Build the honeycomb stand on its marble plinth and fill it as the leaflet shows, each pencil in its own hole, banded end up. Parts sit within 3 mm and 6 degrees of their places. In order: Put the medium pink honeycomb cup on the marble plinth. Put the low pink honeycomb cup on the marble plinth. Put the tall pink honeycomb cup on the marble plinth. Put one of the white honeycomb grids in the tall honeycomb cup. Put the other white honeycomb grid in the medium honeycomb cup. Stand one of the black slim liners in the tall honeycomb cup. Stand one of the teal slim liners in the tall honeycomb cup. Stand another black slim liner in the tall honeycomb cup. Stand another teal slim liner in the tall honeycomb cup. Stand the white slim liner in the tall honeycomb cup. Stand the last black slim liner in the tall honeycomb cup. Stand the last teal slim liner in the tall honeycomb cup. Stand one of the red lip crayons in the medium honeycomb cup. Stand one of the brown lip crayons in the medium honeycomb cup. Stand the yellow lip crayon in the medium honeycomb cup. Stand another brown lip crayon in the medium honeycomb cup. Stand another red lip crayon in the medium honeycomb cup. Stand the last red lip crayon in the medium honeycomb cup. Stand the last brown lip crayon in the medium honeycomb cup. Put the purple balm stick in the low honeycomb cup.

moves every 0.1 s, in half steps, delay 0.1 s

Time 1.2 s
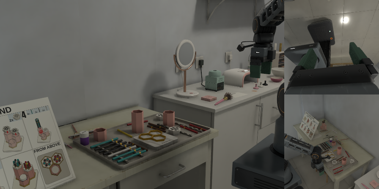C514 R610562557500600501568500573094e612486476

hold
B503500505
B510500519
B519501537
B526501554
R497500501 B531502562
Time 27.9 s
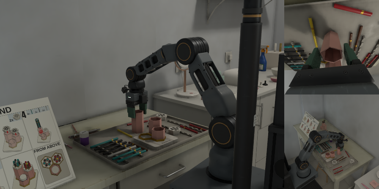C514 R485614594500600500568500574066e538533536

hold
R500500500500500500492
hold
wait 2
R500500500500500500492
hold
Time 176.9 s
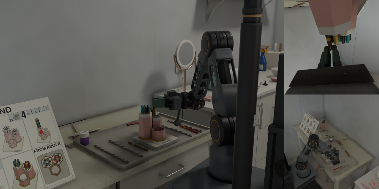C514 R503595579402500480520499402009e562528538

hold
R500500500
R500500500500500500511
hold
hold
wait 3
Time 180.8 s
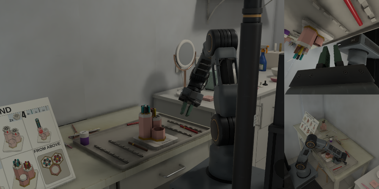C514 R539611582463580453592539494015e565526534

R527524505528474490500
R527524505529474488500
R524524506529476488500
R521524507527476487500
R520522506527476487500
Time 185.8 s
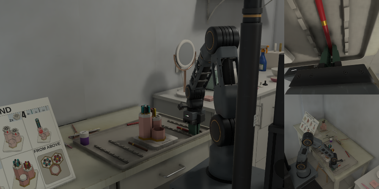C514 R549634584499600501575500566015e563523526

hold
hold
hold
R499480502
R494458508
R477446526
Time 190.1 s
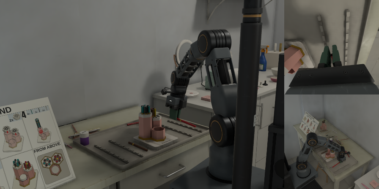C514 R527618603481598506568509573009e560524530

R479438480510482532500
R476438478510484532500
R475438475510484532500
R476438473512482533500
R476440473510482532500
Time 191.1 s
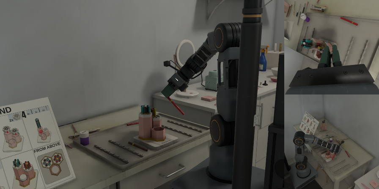C514 R515586589427568508531522593009e567520507

R478452470510484532500
R478456470510484532500
R479458471512482533500
R483464473510482532500
R485466474510482532500
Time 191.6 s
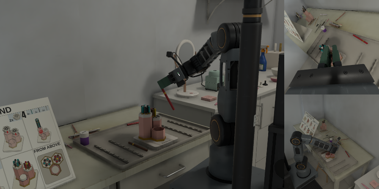C514 R510574582411546502512519597009e568520504

R485470476510482532500
R487476477510482532500
R489484478510484532500
R491488479512484533500
R493494483511484531500
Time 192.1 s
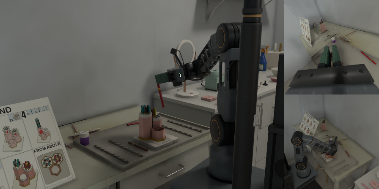C514 R506567575402518490491510599009e567520506

R495500488508486527500
R494518490504490518500
R494538494502494508500
R497546496
R500540500
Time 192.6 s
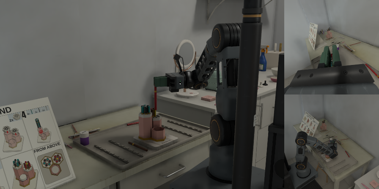C514 R504572572402499480480500598009e565521517

R500524500
hold
hold
hold
R500508500
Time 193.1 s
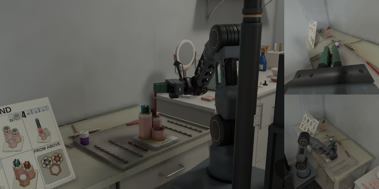C514 R504576572402500480480501598009e565521519

R500522500
R500542500
R500558500
R500564500
R500562500
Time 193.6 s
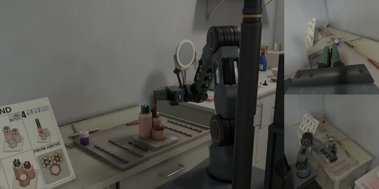C514 R504588572402500480480501598009e563524528

R501546498
R500528500
R500512500
hold
hold
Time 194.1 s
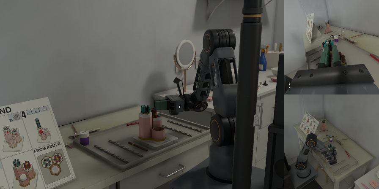C514 R504595572402500480480501598009e562526534

R500500500
R500500500500500500511
hold
hold
hold
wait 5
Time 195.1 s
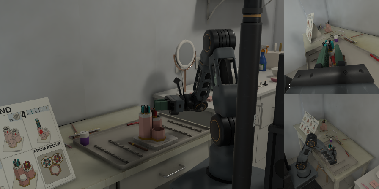C514 R504595572402500480480501598020e562526534

hold
hold
R514494503501500498500
R528488508503500495500
R526490514506500485500
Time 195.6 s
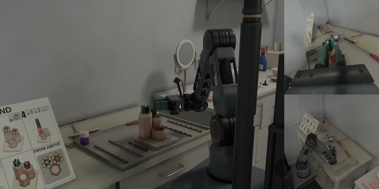C514 R505594572402500479479500598020e563526533

R513498518509498475500
R504504522510496469500
R501508528512496465500
R497514535513496464500
R494516540513496464500
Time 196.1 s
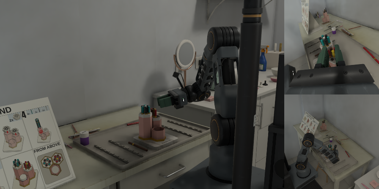C514 R509594578406527478477497597020e564523527

R492518545512496465500
R490522549513496464500
R488526552513496464500
R487526554513496464500
R486526556513496464500
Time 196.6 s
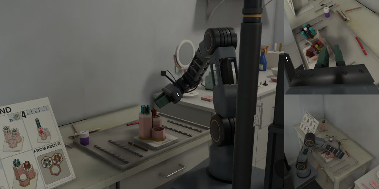C514 R507599590420556479472495596020e562525531

R485528558513496464500
R482530559513496464500
R482532559513496464500
R483532557514496465500
R484532555514498465500
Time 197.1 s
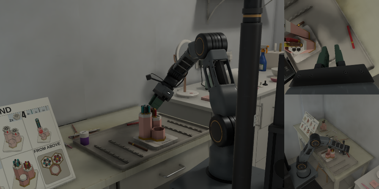C514 R502607605444581484466495594020e555530541

R485532553513498464500
R485534553513496464500
R488534548513496464500
R489532542513496464500
R489530537513496464500
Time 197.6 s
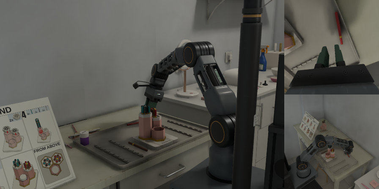C514 R498616619474596493461496592020e546539551

R493528535513496464500
R496526525513496466500
R499526520512496470500
R499530511507498479500
R500532504504498488500
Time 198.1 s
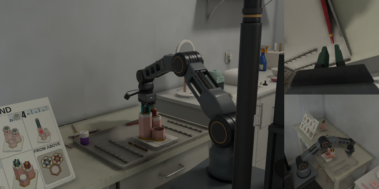C514 R497623627505600504457499590020e537549556

R502520501
R500508500
hold
hold
hold
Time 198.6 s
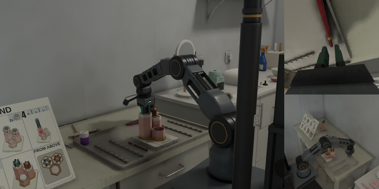C514 R496628628510599505456499590020e535551557

hold
R500512500
R500524500
R500528500
R502520501
R502510501
R500504500
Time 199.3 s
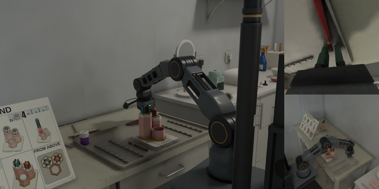C514 R497633628510599505456500590020e534553558

hold
hold
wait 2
R500500500501500498496
hold
R500500500500500500496
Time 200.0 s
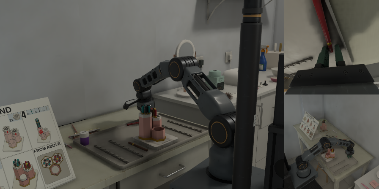C514 R497633628511599506456499590020e534553558

hold
hold
R500500500500500500496
hold
R500500500500500500497
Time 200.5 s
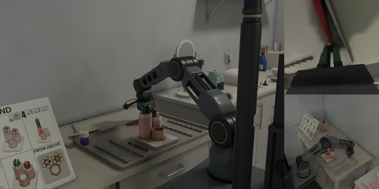C514 R497633628510599506456499590012e534553558

hold
R500500500500500500497
hold
hold
R500488500
R501470498
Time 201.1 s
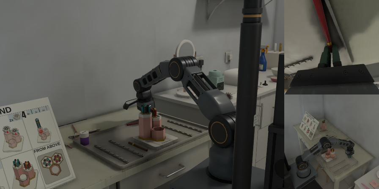C514 R497633628510599506456499590009e534553558

R503458495497508501500
R506458489493518505500
R508462484489526508500
R510468481487530507500
R510474478486532506500
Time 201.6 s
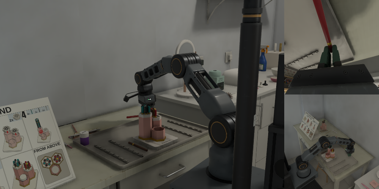C514 R498624626507600500466502594009e536549557

R510476476485534508500
R511476472485534508500
R511476472483534507500
R508476472483534507500
R509476471484534505500
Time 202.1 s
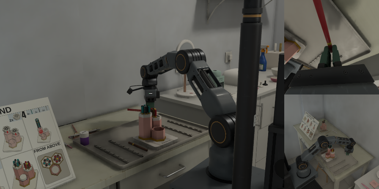C514 R500617619499599485496515599009e541545555

R510476469482534504500
R507474470482534504500
R507474470481534506500
R508474468482532504500
R508474468480532503500
